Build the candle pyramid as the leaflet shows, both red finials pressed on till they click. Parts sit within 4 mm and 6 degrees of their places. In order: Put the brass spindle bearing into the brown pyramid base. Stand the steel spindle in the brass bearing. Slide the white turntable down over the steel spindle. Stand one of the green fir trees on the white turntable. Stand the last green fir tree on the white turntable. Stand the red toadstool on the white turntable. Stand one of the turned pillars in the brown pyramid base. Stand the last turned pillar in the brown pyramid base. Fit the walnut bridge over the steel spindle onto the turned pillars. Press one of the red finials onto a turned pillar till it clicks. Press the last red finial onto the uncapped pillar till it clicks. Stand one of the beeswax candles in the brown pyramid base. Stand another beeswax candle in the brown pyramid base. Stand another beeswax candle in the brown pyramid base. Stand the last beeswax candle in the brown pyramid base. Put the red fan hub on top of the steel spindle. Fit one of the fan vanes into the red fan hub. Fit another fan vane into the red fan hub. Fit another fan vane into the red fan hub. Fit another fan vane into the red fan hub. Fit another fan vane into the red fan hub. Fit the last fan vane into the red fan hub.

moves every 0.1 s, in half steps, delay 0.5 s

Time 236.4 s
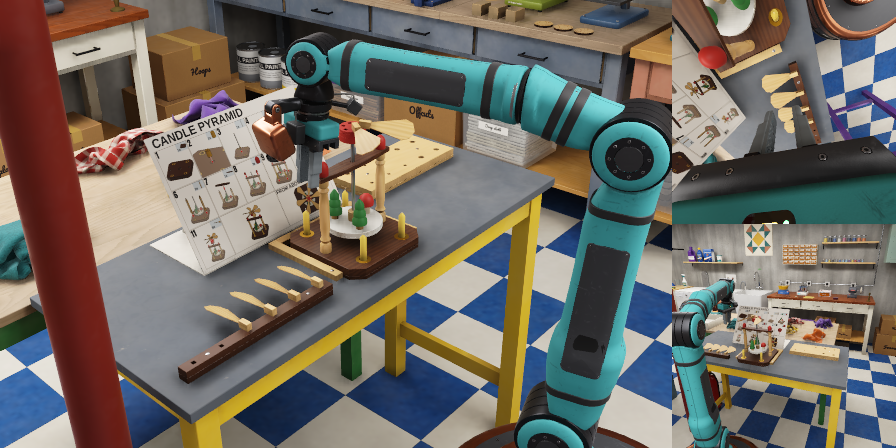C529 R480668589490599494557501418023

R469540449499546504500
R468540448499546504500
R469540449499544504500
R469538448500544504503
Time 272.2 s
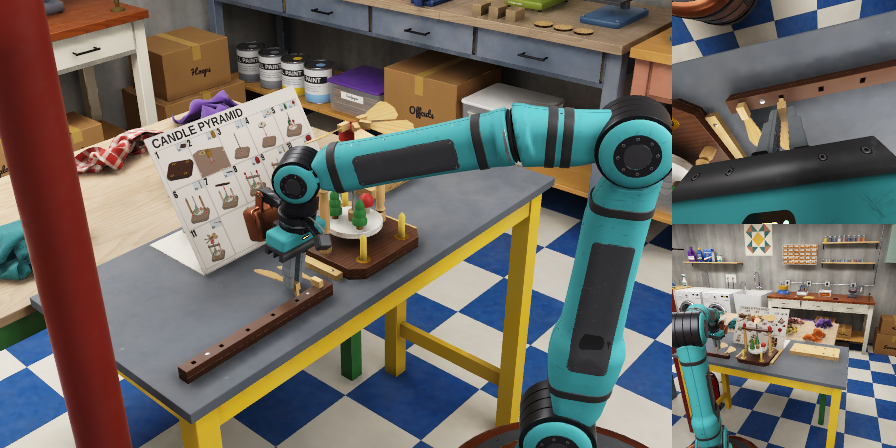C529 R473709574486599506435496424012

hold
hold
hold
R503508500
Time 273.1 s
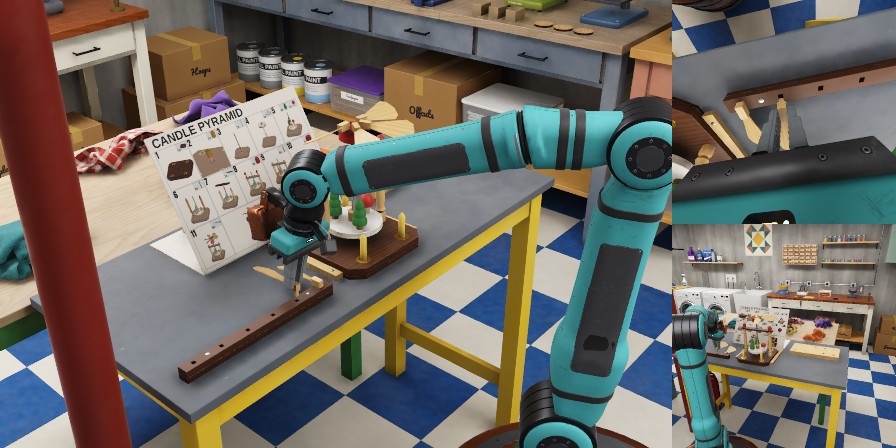C529 R473710574482598509436495423012

hold
hold
R503504500501500502500
R502510499
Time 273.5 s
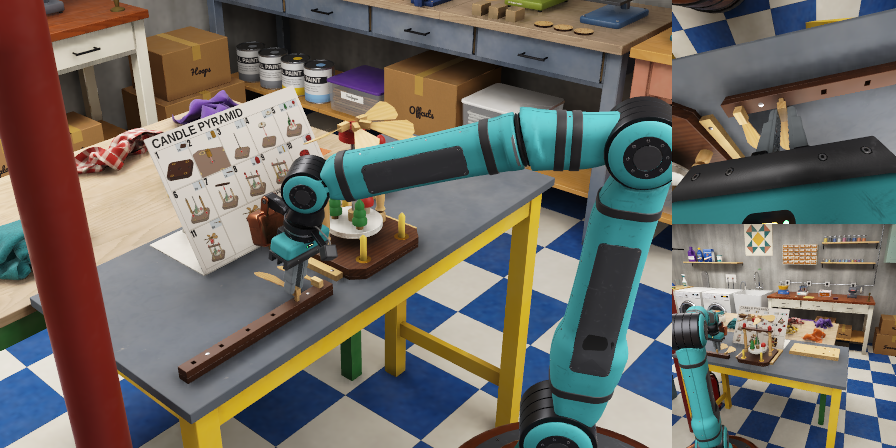C529 R473713574483598509436495423012

R502512499501500502500
R500510500501500502500
hold
R503500500501500502510
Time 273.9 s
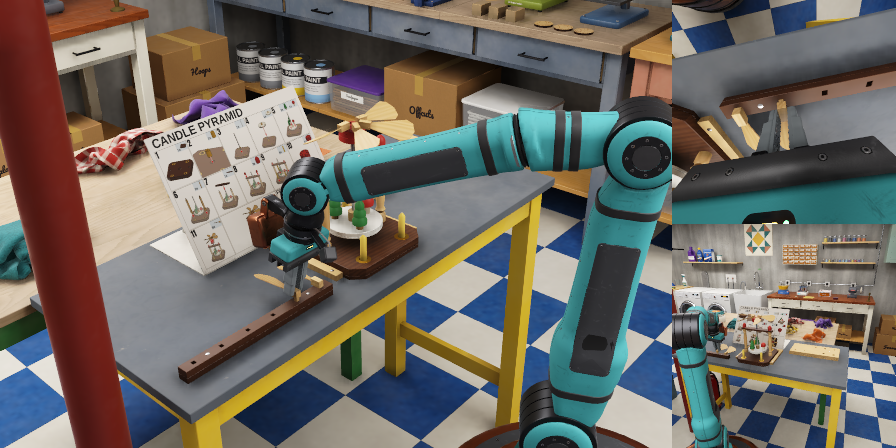C529 R473713574482598509436495423012

R503500500500500500503
R503496500
R504480499
R507464496
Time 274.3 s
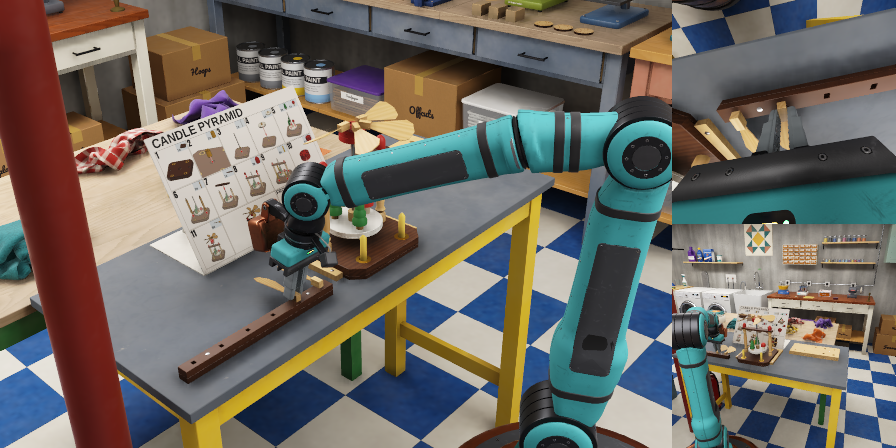C529 R473715574481598510436495423015

R510454494502502499510
R510454494503504497515
R506464495505506496500
R505476496506506498500
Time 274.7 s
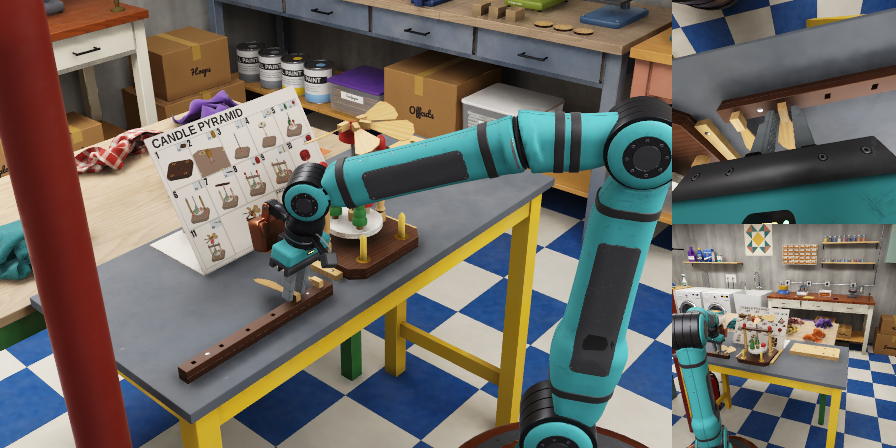C529 R473714574482598510436496423021

R503486497
R503490497501502499500
R503494500501502499500
R501496499501502499503
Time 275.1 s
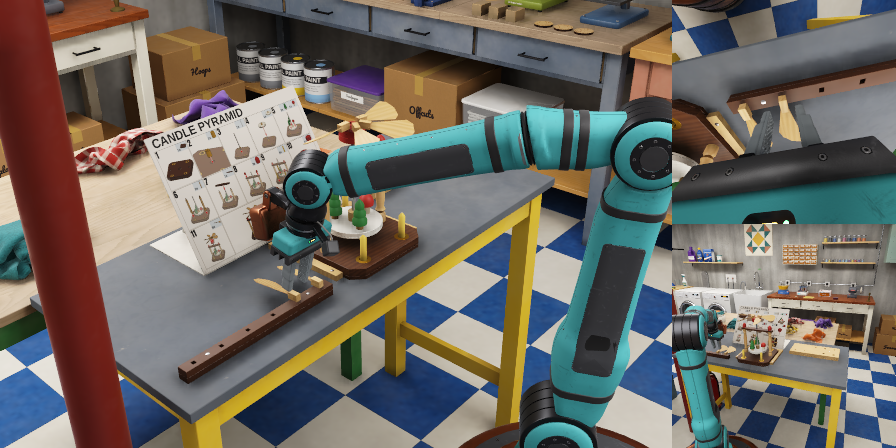C529 R474707573483598512434498425032

hold
hold
hold
hold
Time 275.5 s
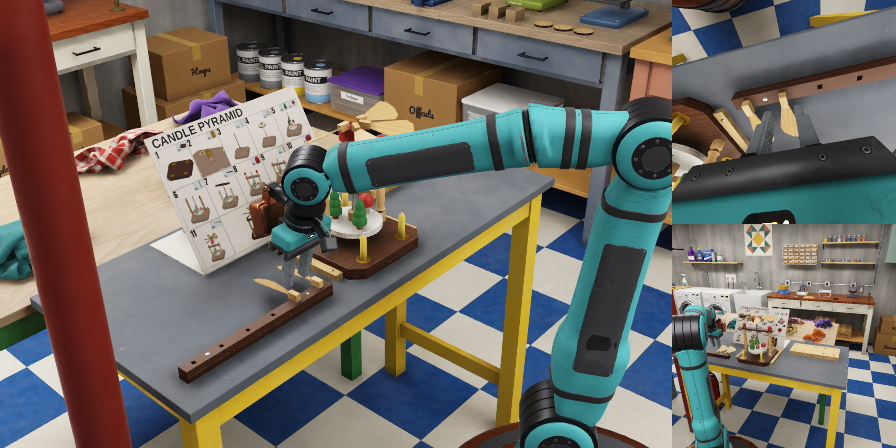C529 R475706573484598514433500426029

hold
R498520504497500497500
R495538507495500494500
R494548508
R496538504
R499524501
R500516500
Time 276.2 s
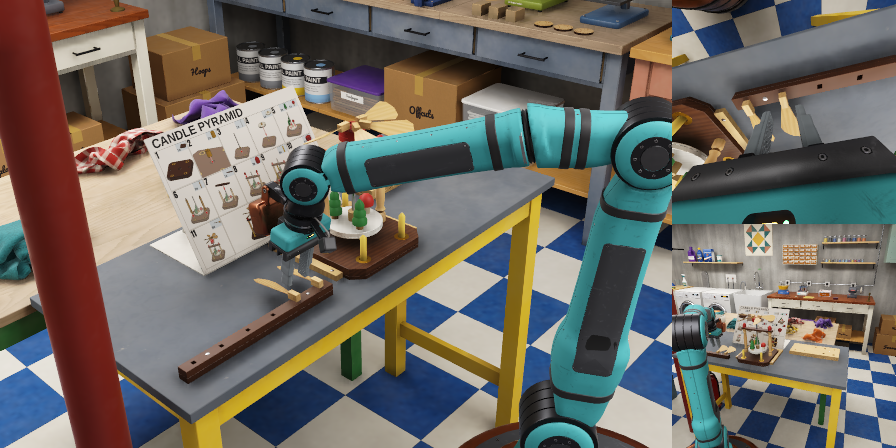C529 R475706572485598514432500426032

hold
hold
hold
R503498500499500501468
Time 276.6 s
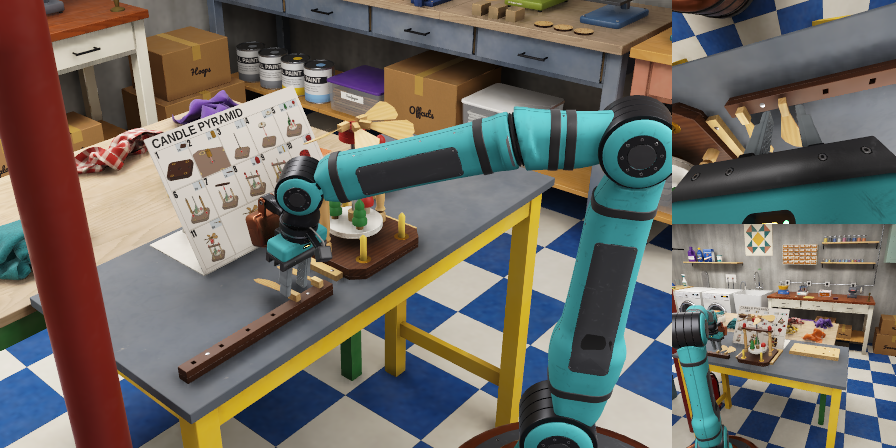C529 R473714574487598512432500426032

hold
hold
hold
hold
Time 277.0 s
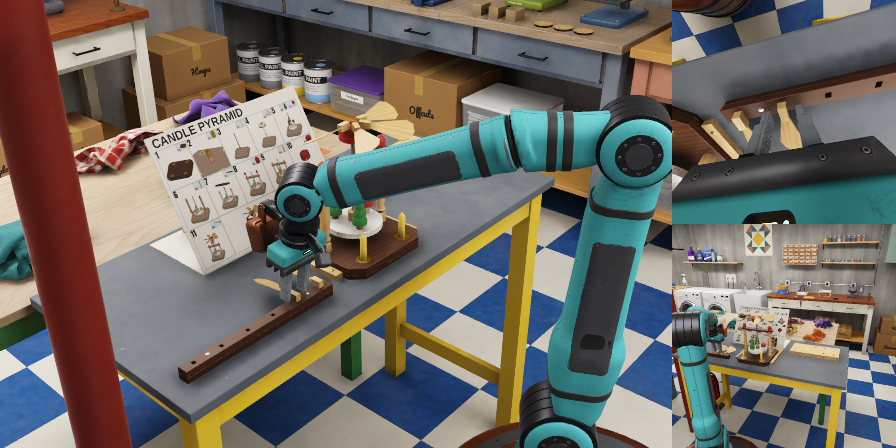C529 R473715574487598512432500426032

hold
R501486501
R501468501
R501442501
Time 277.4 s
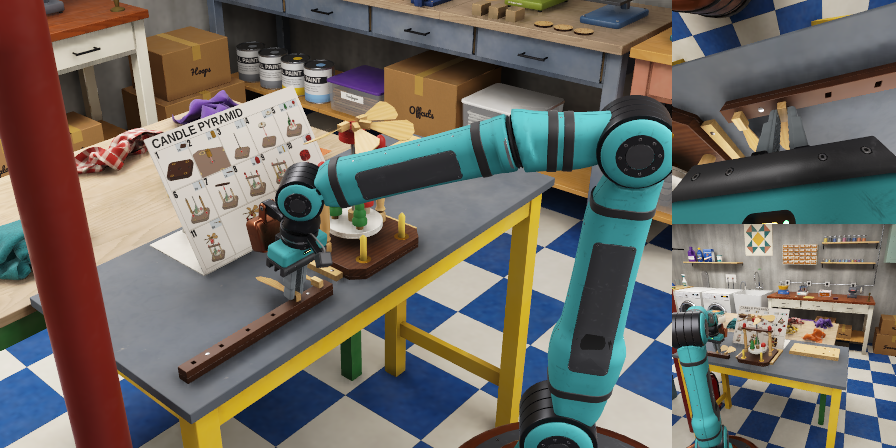C529 R473715574487599511432499426012

R501420501501504501500
R501402501501508501500
R503388500503510500500
R503378500503512500500
R503372500501514501500
R503372500501514501500
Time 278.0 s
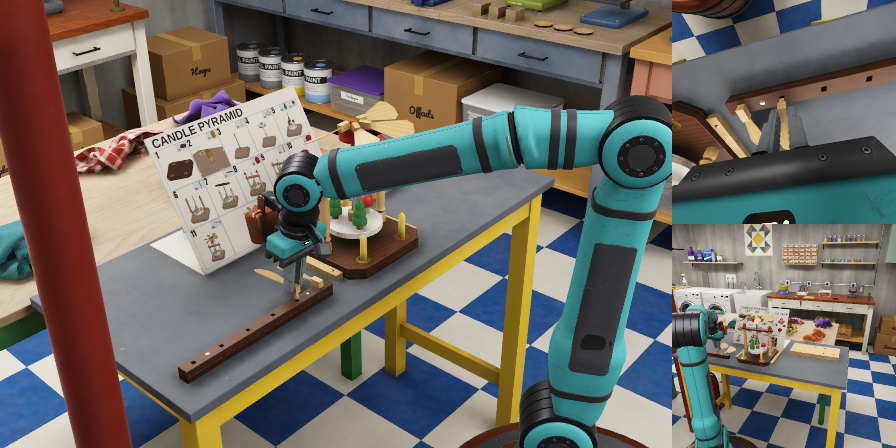C529 R473705574487598512431500427012

R501372501501514501500
R501372501501514501500
R503372503502514501500
R507374513502516501500
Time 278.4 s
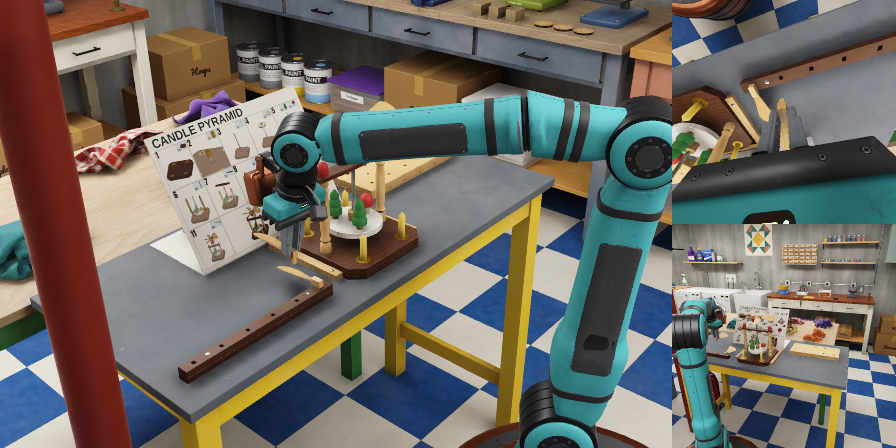C529 R473686574487598514427500432012

R516382532502518501500
R526398559502518501500
R540424583502518501500
R548450603502516501500
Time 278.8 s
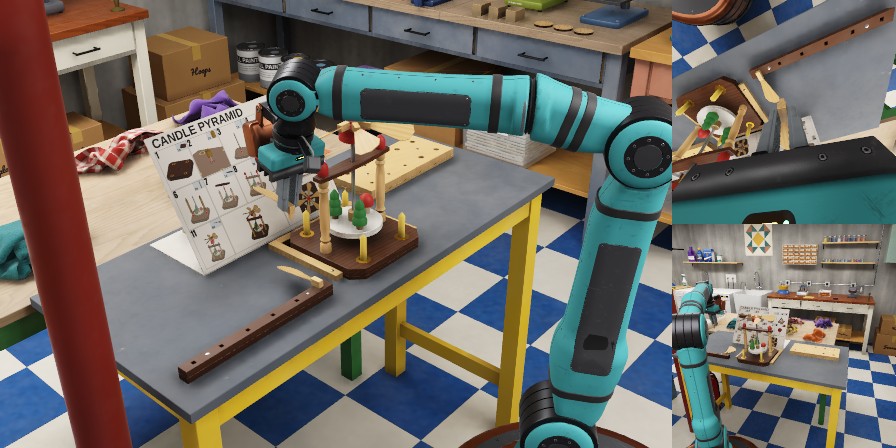C529 R473662574487598515421499439012

R551472613502516501500
R552484618503514502500
R551488619504514500500
R553488620504514500500
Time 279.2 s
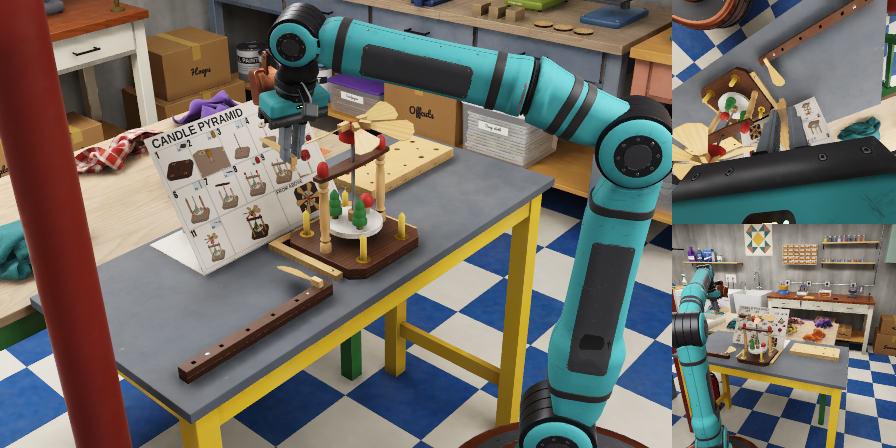C529 R478642586488598517414499449012

R553488619502516501500
R553490619502516501500
R553490619504514502500
R551496611504514501500
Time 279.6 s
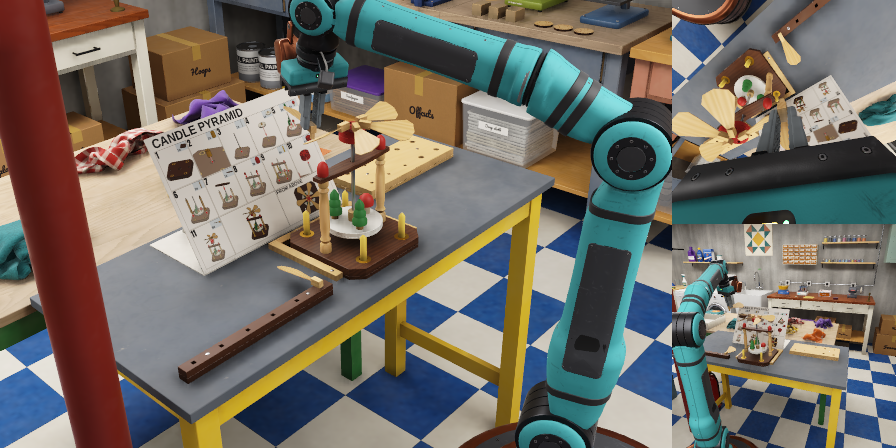C529 R487639607489597519410498457012

R545502596504514501500
R533514569502510501500
R517526539502506501500
R506534514502504501500
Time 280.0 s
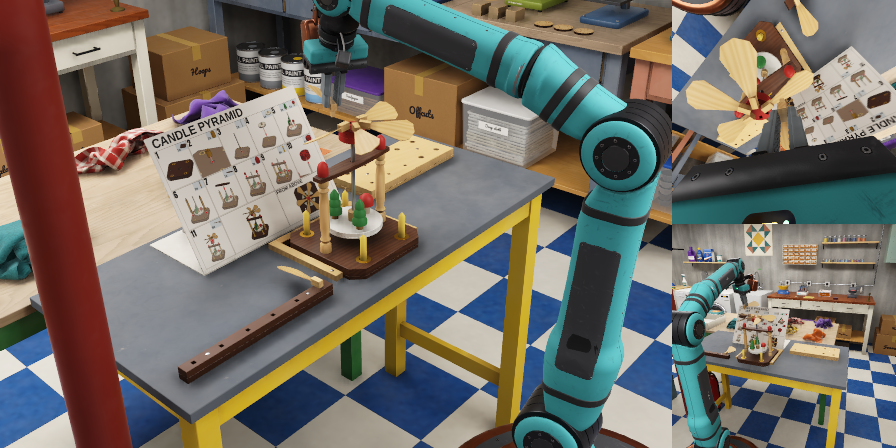C529 R495637626490597520406497465012

R503534503
R502530499
R502522499
R501512498
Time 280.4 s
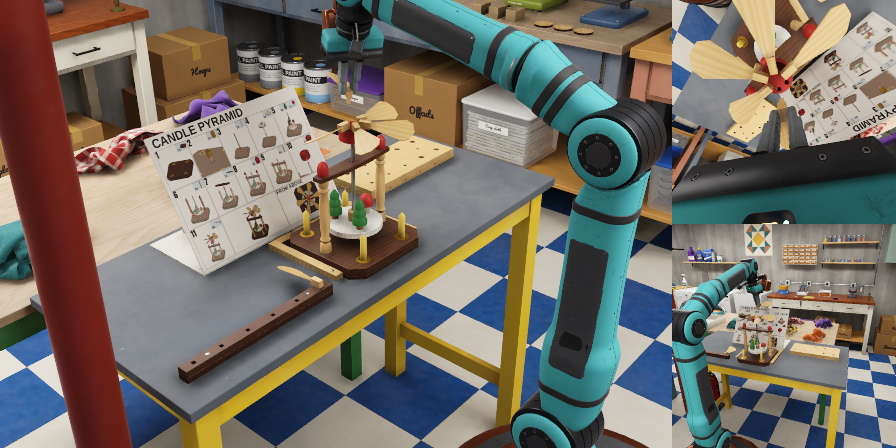C529 R501639640490597522404497471012

hold
hold
R502498499
hold
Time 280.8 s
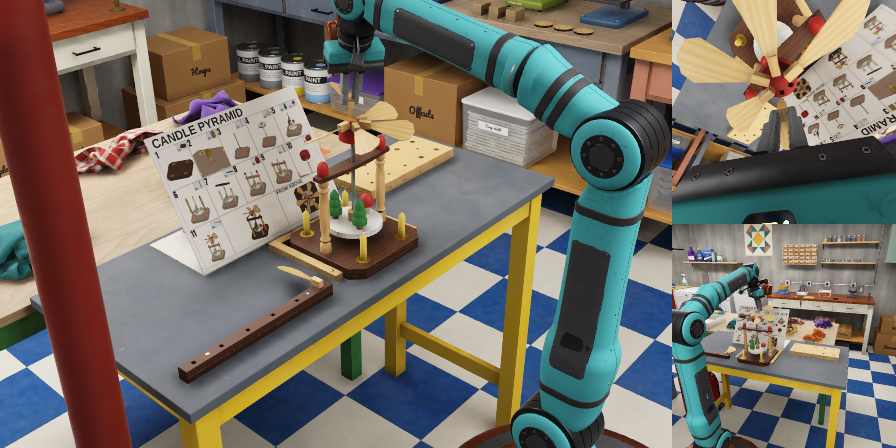C529 R502646640490597523404497472012

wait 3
R501498498
hold
hold
R501496498
hold
hold
R501508498496496499500
R501518498494494498500
R501522498
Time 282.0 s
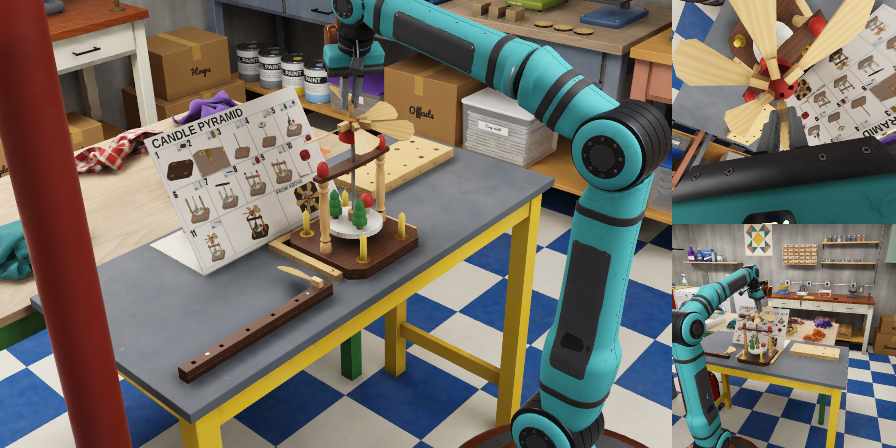C529 R501646640490597523404497472012

R501518498
R501510496
hold
hold
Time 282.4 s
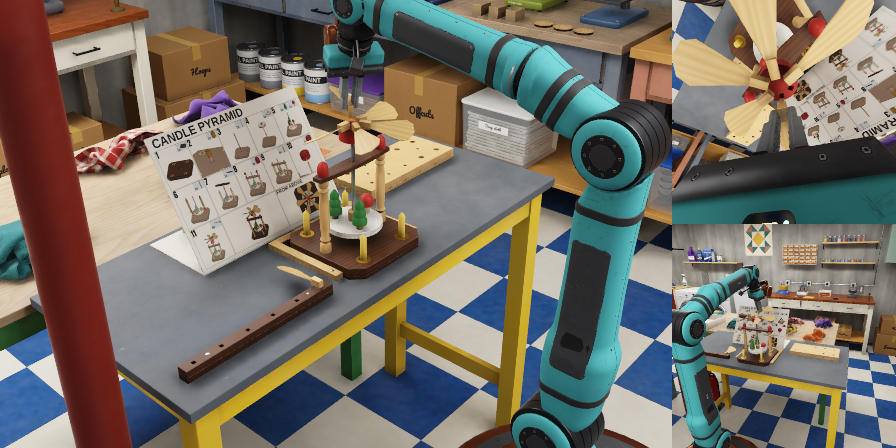C529 R501647640490597521404497471012

hold
R500502500499498497500
R500506500497496497500
R497510501497494495500
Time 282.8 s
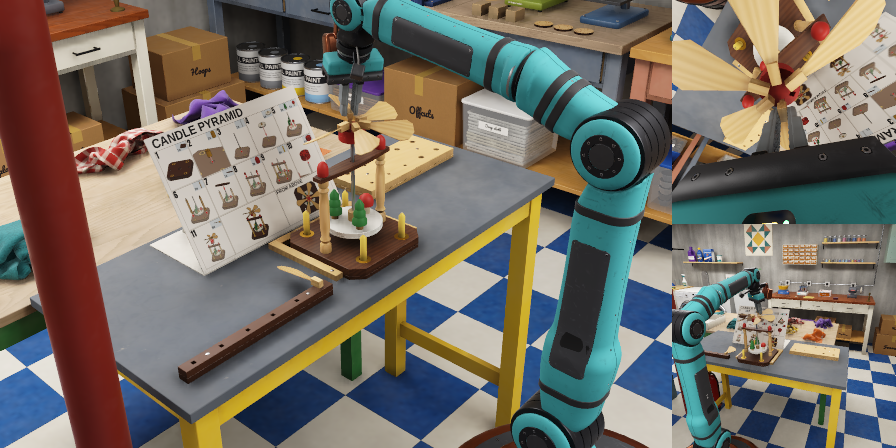C529 R501650640490598520405497470012

R500510500
R500506500499496497500
R501504498499498497500
hold
R501500498498500499510
R500500500500500500503
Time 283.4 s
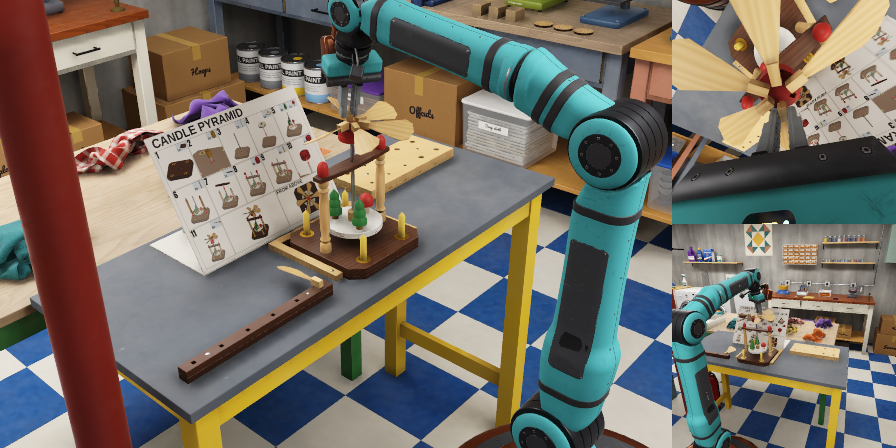C529 R500652640492598518406499467012

R503496499
R504474495
R506450489
R503432491500498500500
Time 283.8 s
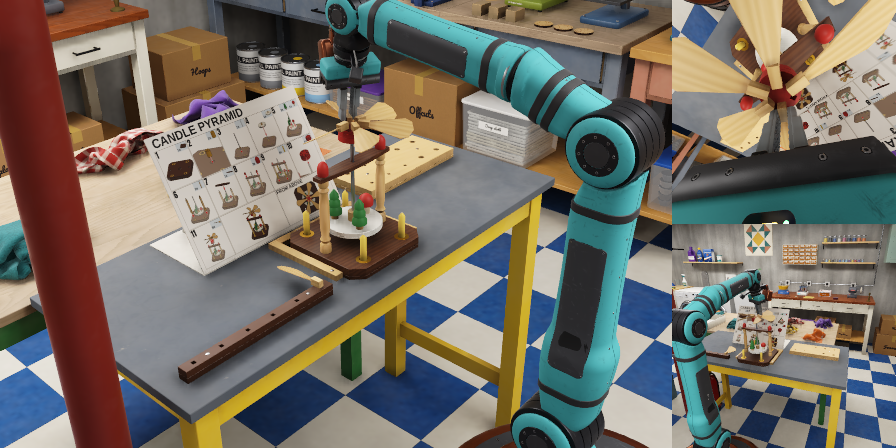C529 R500652640493598517406500466013

R503428492500496500500
R501436492500494500500
R499448487500492500503
R492464460500490500500
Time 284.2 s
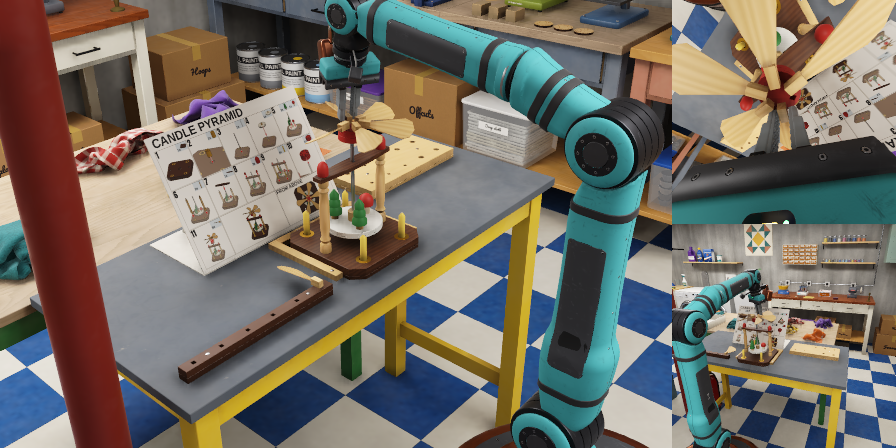C529 R501650640493598518406500466015

R483480433500486500506
R475506403500484500500
R472530389501484503504
R469546383501486503500
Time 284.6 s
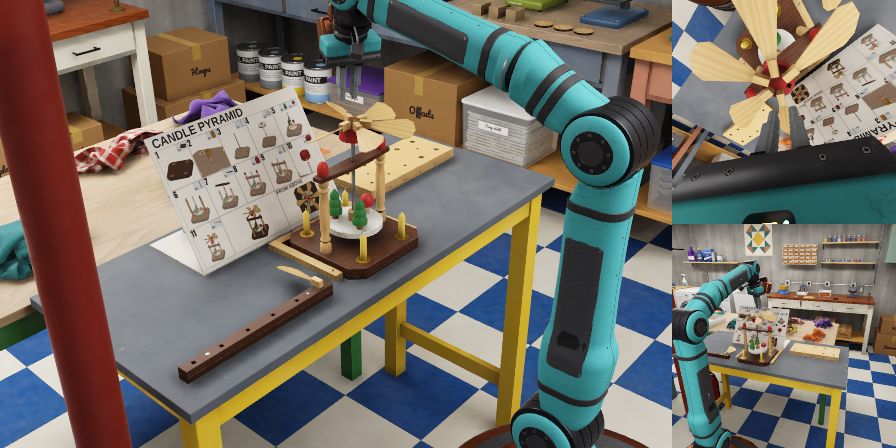C529 R501638639493598517407500464015

R469552381499486502503
R468552381500486500500
R469554384500486500503
R471562388499484502500
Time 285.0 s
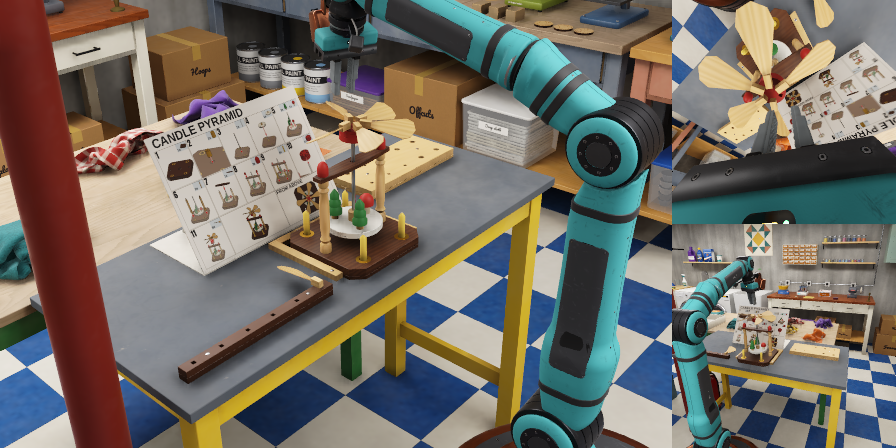C529 R496637624491598517411500455025

R473574396499484502500
R478592414499484502500
R483608434499484502500
R491622461499484502500
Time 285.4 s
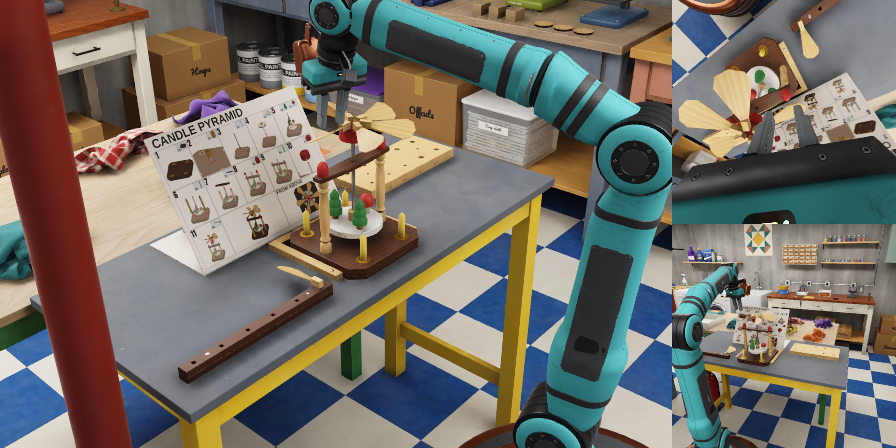C529 R491646605490598517415500448031

R498628480499484502500
R501632493499486502500
R500630497499486502500
R501618499500488500500
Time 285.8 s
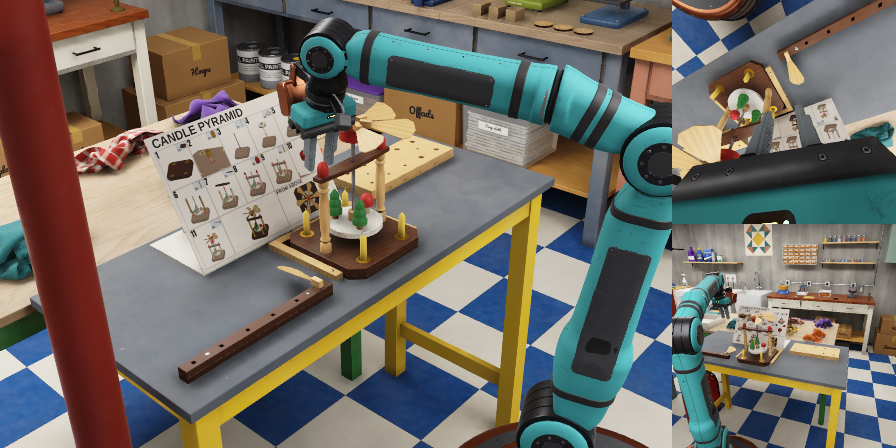C529 R486661587488598517420501440031

R501602499500488500500
R501574499
R501552499500494503500
R501530499501496501500
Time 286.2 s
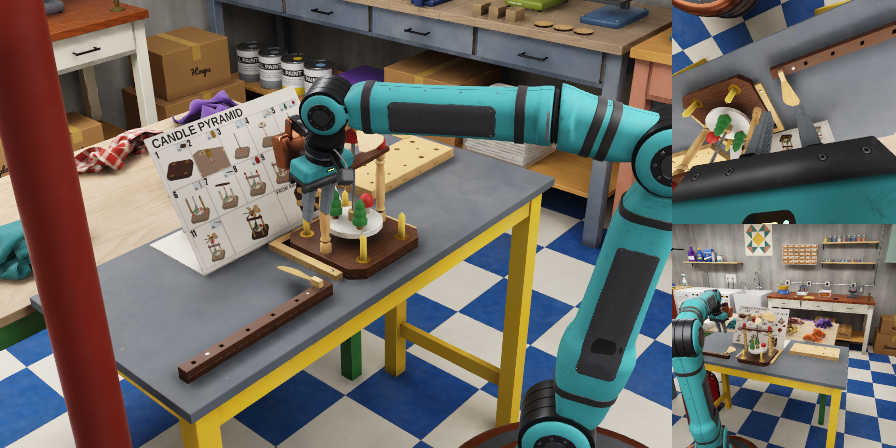C529 R485684583486598515426500432031

R503518500
R503506500500498500500
hold
R501498499
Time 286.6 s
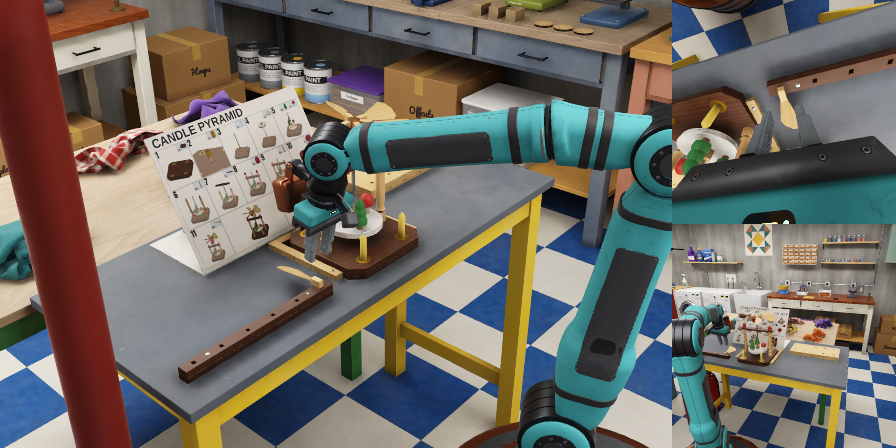C529 R485702583485598514431500428031

hold
hold
R498518504499500499500
R497536508496500496500
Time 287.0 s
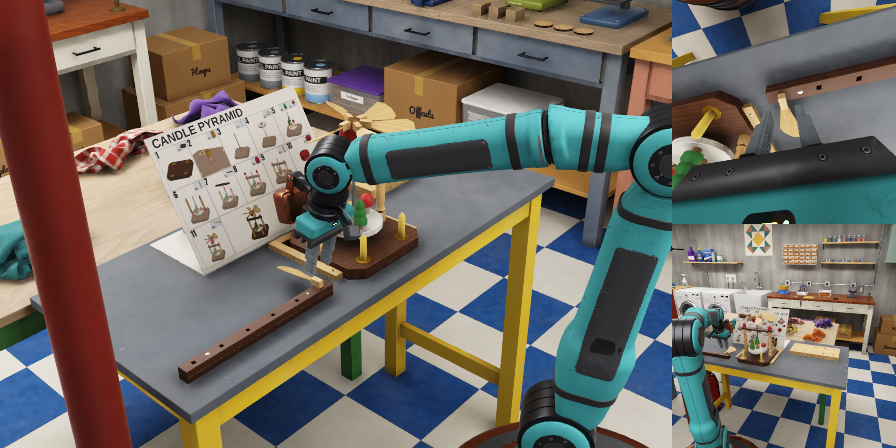C529 R485706583485598514433500426031

R492546510
R495538507
R498526504
R501516501
hold
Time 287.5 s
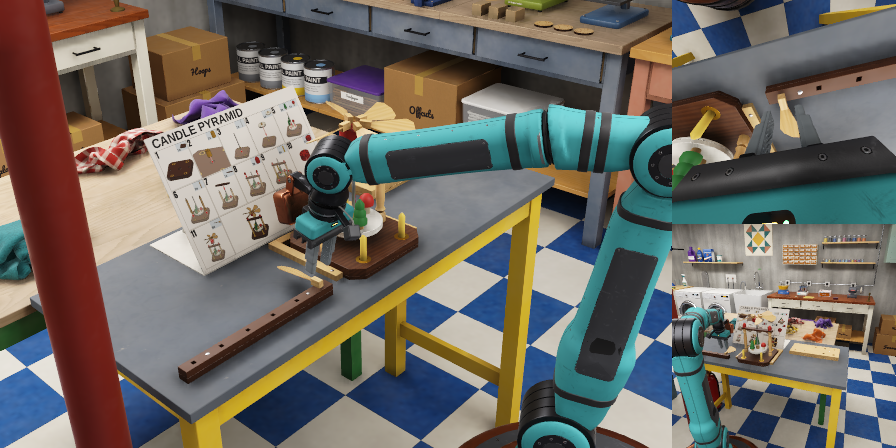C529 R485708584485598514433500426031

hold
hold
R501498499500500500469
hold
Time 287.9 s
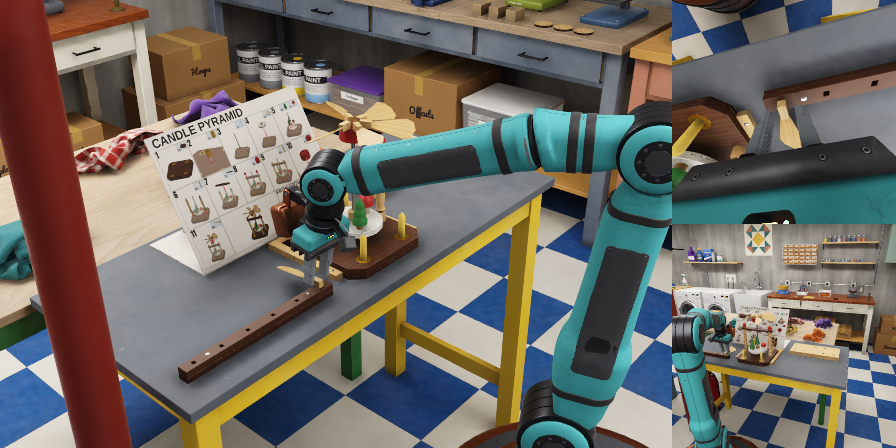C529 R484715585487598512433500426031

hold
hold
R501488501
R501468501
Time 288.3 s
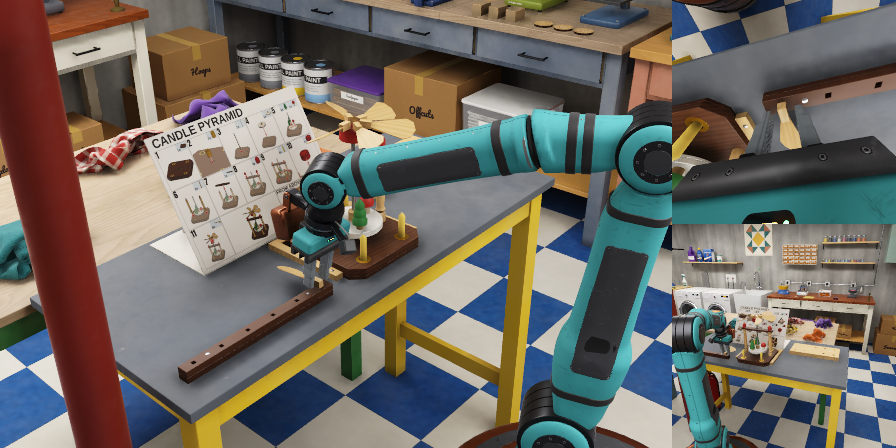C529 R484715585487598512433500426015

R501442501500498500500
R500416500501496499500
R501400499501492499500
R501386499500490500500
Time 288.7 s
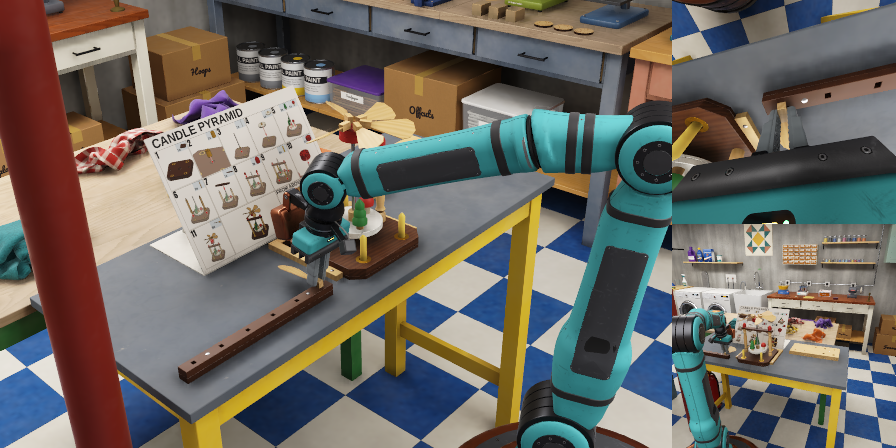C529 R484715585487598512433500426011

R502374499500488503500
R502370499501486502500
R502370499500484500500
R502370499500484500500
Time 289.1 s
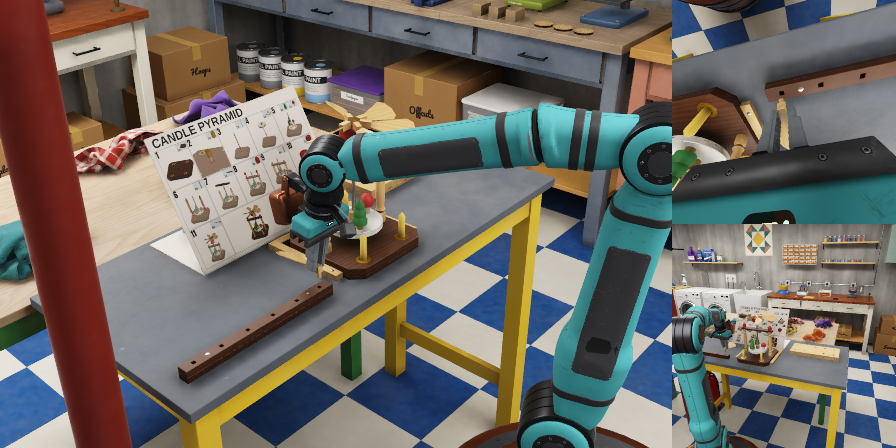C529 R483703585487598512434501425011

R500370500500486500500
R501370502501486502500
R504374514500486500500
R510378531500484500500
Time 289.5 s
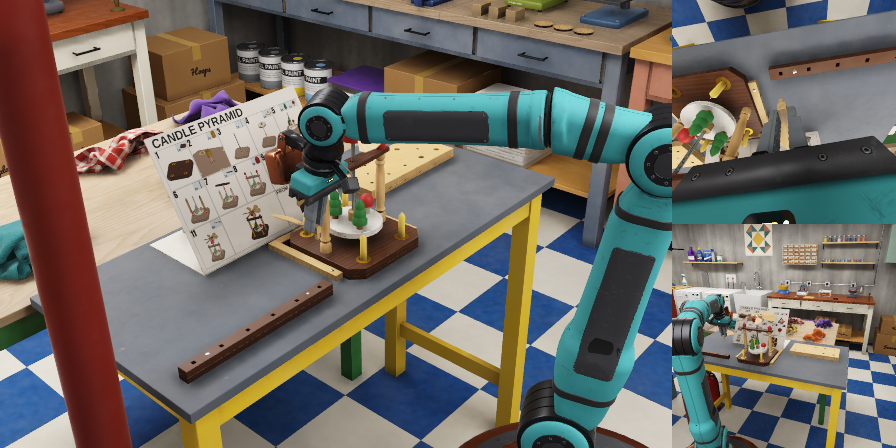C529 R483679585485598511441500419011

R516394558500482500500
R521414582501482502500
R527434603501484502500
R530452614501486502500
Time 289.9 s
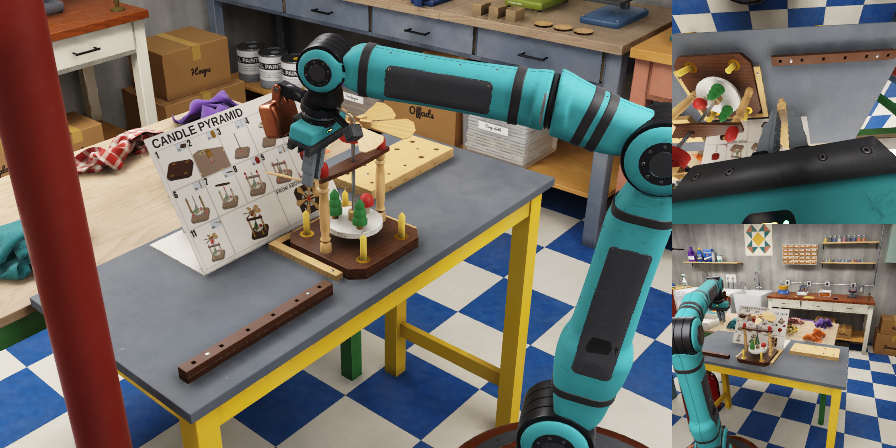C529 R484656586483598510449500414011

R532462619500486500500
R532466621502486499500
R531474621502484499500
R530488617502484499500
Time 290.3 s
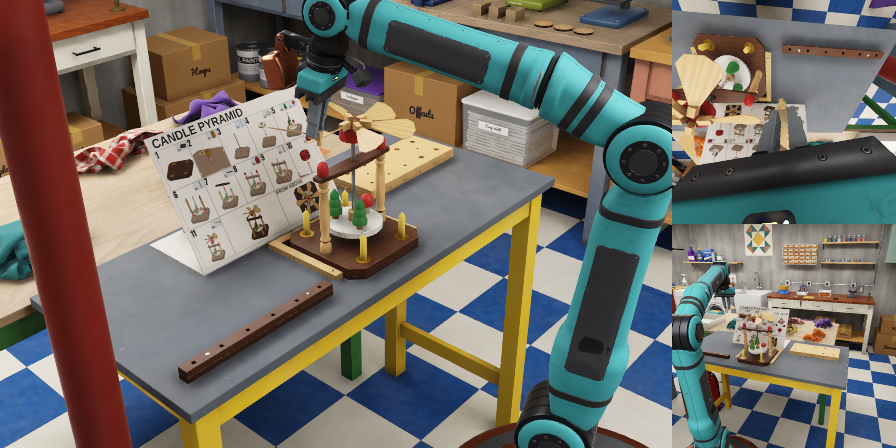C529 R487639599482598508459499409011

R526506597503486501500
R520524565503488501500
R511540532502490499500
R505550511502492499500
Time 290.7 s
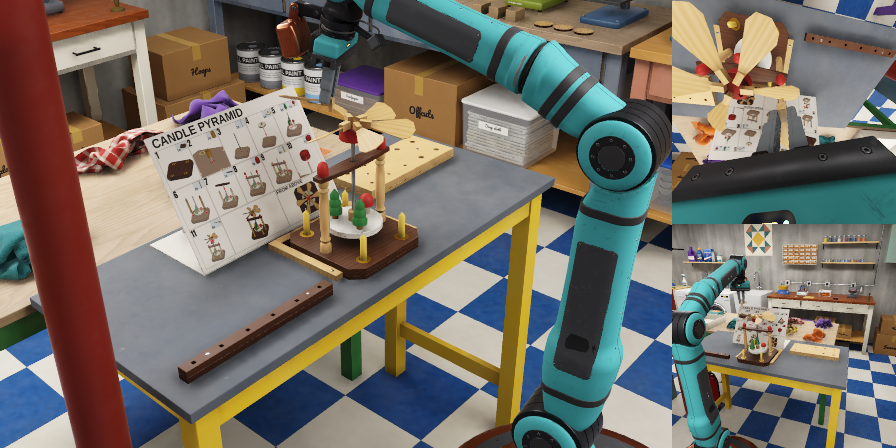C529 R492632621481598506468499405011

R500548502
R501542498
R502532498
R502522500
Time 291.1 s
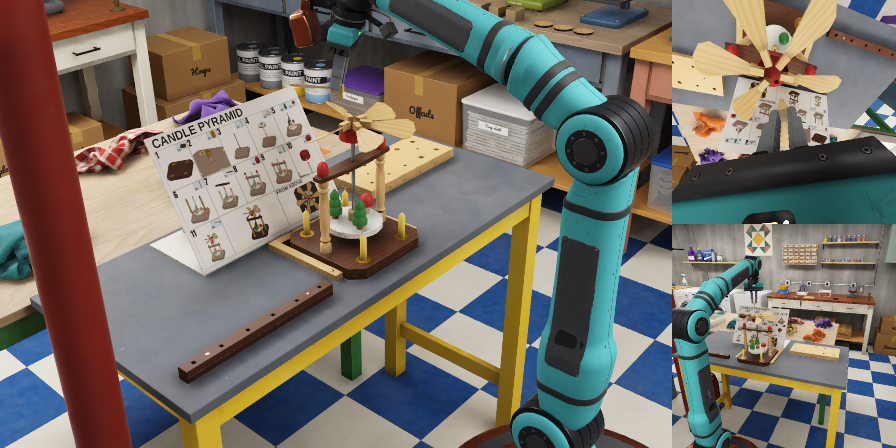C529 R496636635480598505476500403011

R502512500
hold
R502498498
hold
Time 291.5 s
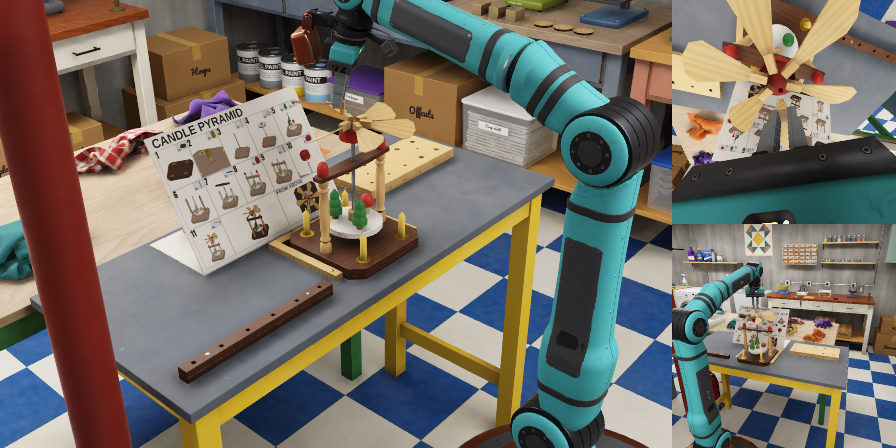C529 R496644635480598505478500403011

hold
hold
R503500497497496505500
R505504497495492507500
R508508498496490509500
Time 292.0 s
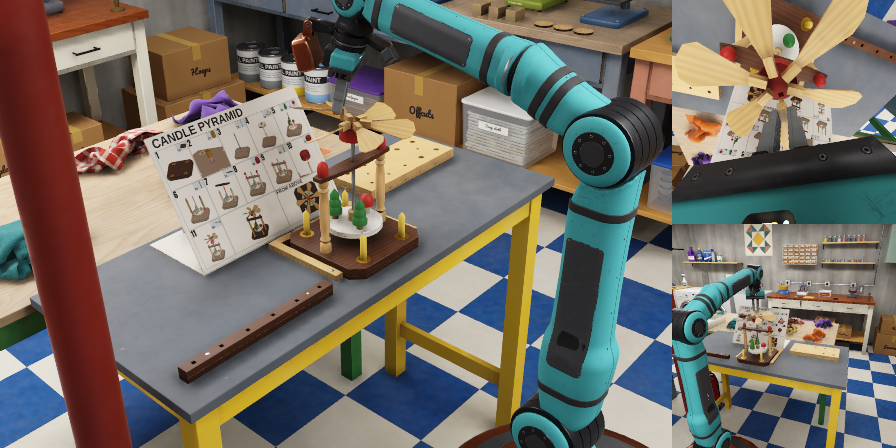C529 R496646635480598505478500403011

R506512499495490507500
R504514497
R502514498
hold
hold
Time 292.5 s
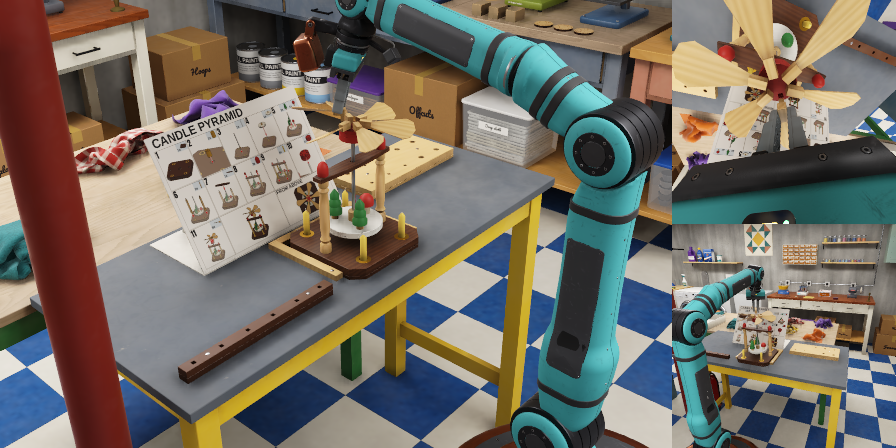C529 R496647635476597502482498402011

hold
R500506500502502498500
R498512500501504496500
R496514499501506494500
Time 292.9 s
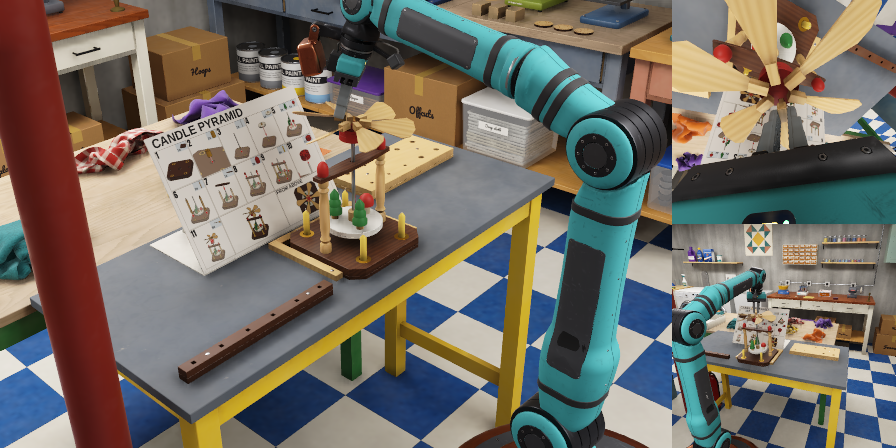C529 R496650635475597500484496401011

R498510498
R500504498
hold
hold
R500498500500502500500
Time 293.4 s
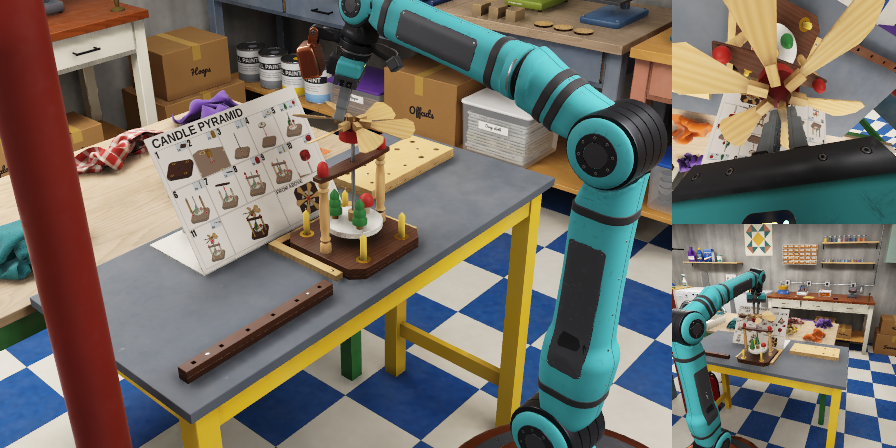C529 R496652635477597501482497402011

R500498500500504500500
R502498500500504498500
R502498498500504498500
hold
hold
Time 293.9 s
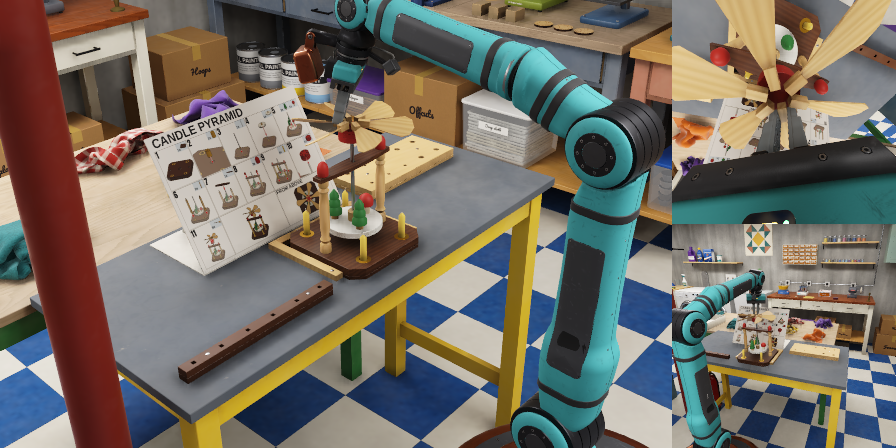C529 R496652635478597501481497402011

hold
hold
R504498499502502502500
hold
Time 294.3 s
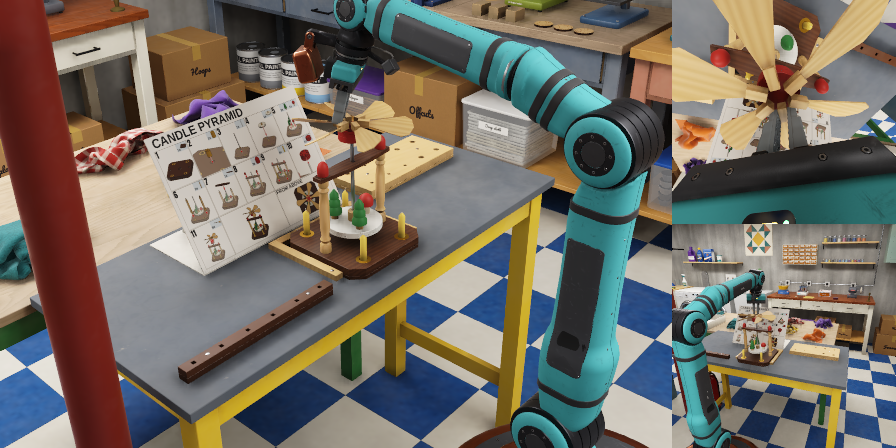C529 R496652635479598501479497402011

hold
R502498498500502500500
hold
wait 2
R502498500500500500510
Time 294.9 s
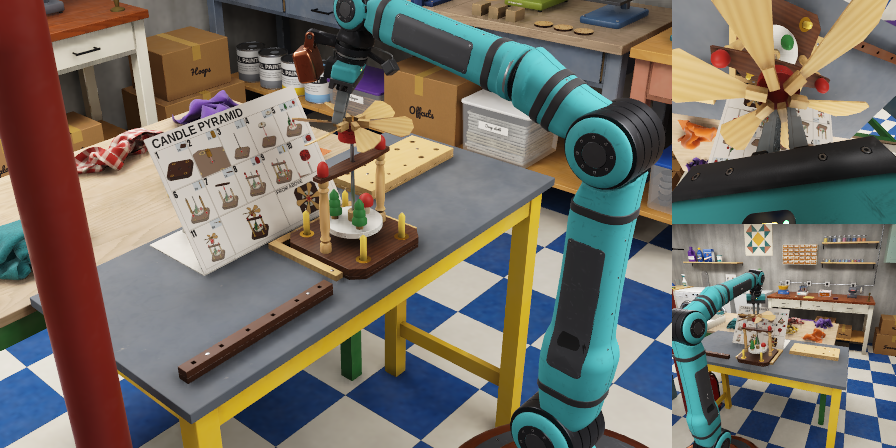C529 R496652635478598503478498403011

R502498500500500500504
R503486497
R509464496
R521440487500500500512
R537424475
R546420462500500500510
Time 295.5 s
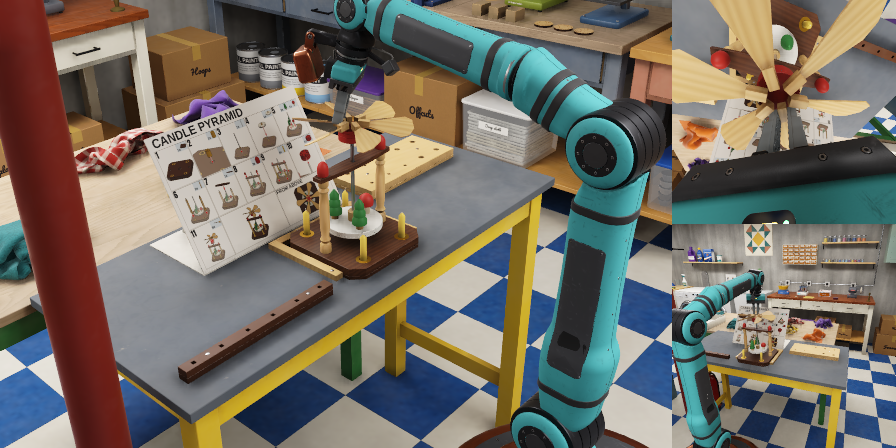C529 R496652635479598502477497403011

R549426457
R544440461500500500504
R534454469
R522470480
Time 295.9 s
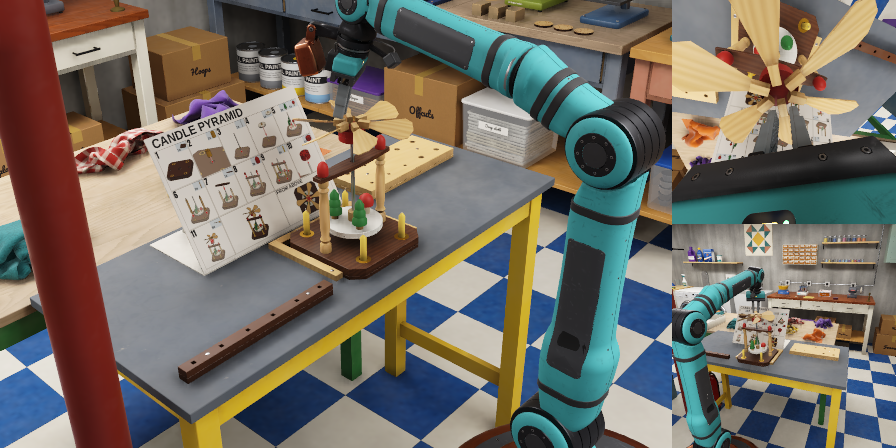C529 R498646634479598502477497403024

R514480489
R508488492
hold
hold
